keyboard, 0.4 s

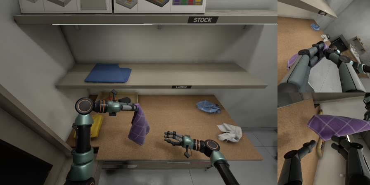R 177 653 296, -92 18 34, -17 -98 6, 40, tips 0 -29 145, 12 28 146, -12 28 146. L -15 420 348, 90 35 25, 42 -65 -64, 0, tips 0 3 145, 12 -3 148, -12 -1 146. Base. Head 0 42. Camera 1619, 0 67 74, 100 0 0

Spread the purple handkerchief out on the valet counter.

L> a2 f1 s1 k13 q5 l4
